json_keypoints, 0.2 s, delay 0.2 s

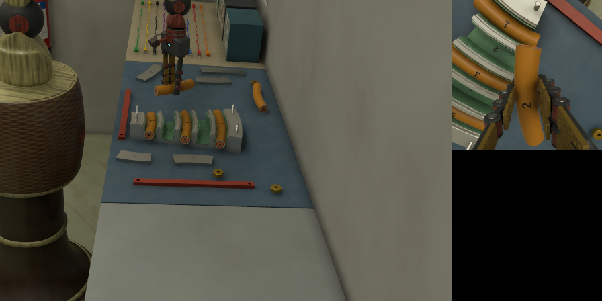R 473 107 131, -1 1 -100, -69 72 1, 31. Base. Camera 641 -1599 935, 1 86 -51, 99 4 10
{"arm": {"points": [474.1, 106.0, 251.3, 490.9, 88.9, 131.0, 455.7, 125.4, 131.6]}, "base": [0.0, 0.0, 0.000]}

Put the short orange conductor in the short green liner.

{"arm": {"points": [477.1, 8.6, 254.1, 496.2, 1.1, 134.1, 457.7, 15.9, 134.1]}}
